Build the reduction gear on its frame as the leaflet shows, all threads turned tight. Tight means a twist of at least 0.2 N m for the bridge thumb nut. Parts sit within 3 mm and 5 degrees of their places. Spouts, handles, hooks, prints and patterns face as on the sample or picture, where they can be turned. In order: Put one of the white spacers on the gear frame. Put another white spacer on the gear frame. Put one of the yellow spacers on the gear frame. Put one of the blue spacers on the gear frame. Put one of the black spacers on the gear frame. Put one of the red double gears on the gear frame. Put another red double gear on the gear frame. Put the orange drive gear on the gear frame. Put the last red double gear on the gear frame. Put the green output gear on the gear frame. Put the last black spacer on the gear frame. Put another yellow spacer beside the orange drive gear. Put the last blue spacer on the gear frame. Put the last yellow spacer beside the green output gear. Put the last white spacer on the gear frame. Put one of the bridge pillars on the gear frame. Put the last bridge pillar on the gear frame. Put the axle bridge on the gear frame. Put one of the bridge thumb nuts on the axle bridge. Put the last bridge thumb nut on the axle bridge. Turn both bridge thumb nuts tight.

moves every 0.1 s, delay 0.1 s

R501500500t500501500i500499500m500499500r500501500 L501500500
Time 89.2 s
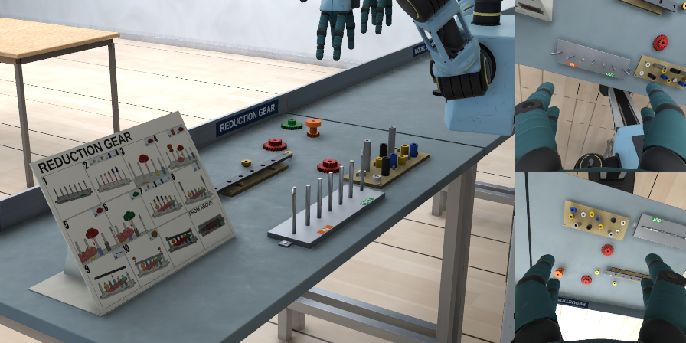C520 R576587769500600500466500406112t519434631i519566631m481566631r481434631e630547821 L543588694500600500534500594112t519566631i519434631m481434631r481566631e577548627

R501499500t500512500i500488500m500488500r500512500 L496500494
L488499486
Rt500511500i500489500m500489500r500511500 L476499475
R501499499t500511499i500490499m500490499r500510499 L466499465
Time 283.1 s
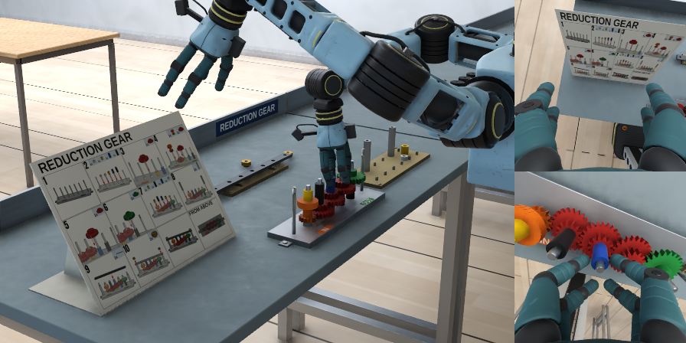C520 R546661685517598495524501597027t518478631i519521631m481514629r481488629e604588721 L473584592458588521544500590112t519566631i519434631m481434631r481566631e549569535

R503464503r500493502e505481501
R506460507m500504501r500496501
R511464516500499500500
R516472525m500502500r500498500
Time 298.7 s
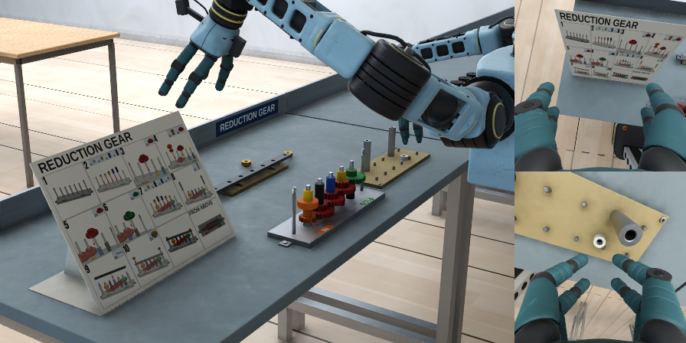C520 R605666779517598496525500597030t519477631i519523631m481523631r481478631e662592747 L473584592458588521544500590112t519566631i519434631m481434631r481566631e549569535

R501500499
hold
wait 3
R500499499
R500499498
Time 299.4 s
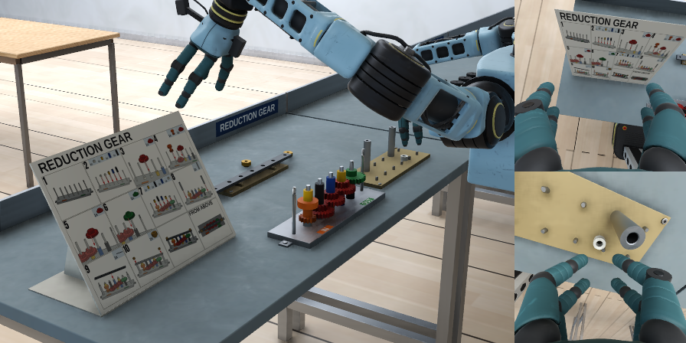C520 R605666779517599496525500597030t519477631i519523631m481523631r481478631e662592747 L473584592458588521544500590112t519566631i519434631m481434631r481566631e549569535

hold
hold
hold
R501509500499500500500
R501517500
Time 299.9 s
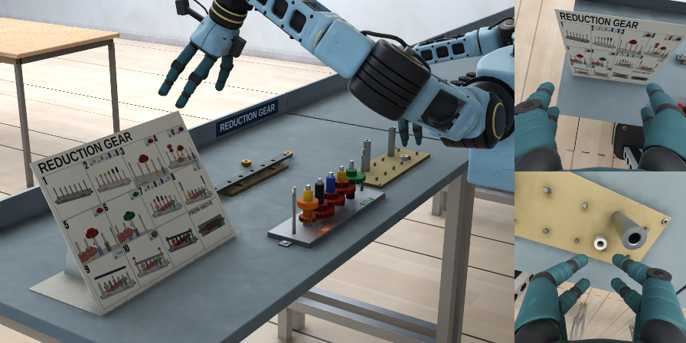C520 R605666779517599496525499597030t519477631i519523631m481523631r481478631e662592747 L473584592458588521544500590112t519566631i519434631m481434631r481566631e549569535

R501523500
R501523501
R501520500e493504500
R501515499e494502500
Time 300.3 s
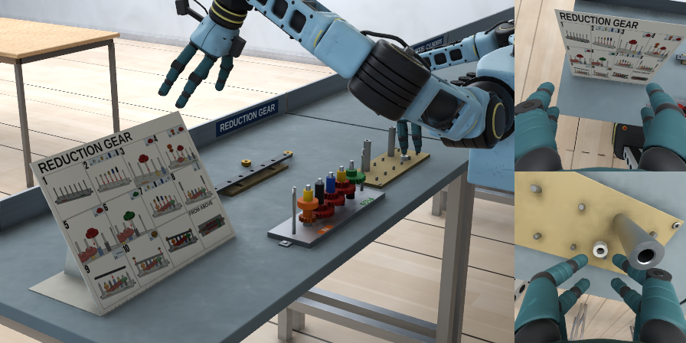C520 R605673779517598495525501597030t519477631i519523631m481523631r481478631e660594747 L473584592458588521544500590112t519566631i519434631m481434631r481566631e549569535

R501508499
hold
hold
hold
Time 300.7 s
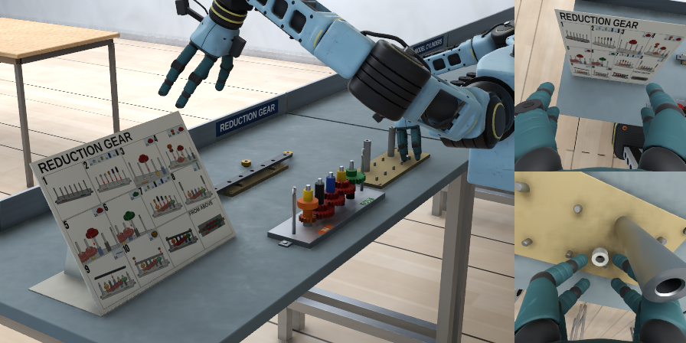C520 R605678779517598495525500597030t519477631i519523631m481523631r481478631e658595747 L473584592458588521544500590112t519566631i519434631m481434631r481566631e549569535

R500501500t500511500i500489500m500490500r500510500
R500502500t500504499i500494498m500494498r500505499
Rt500504500i500496500m500496500r500503501
Rm500495500r500504500
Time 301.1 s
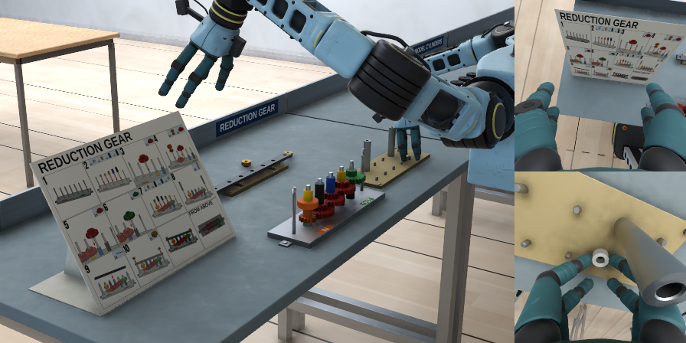C520 R605678779517598495525500597019t519483631i519517631m481517631r481483630e658595747 L473584592458588521544500590112t519566631i519434631m481434631r481566631e549569535

Rt500499501i500501501m500497501
Rt500499500i500501500m500496500r500505500
Rt500506498i500491497m500494497r500507497
Rt500513495i500482493m500485493r500515493
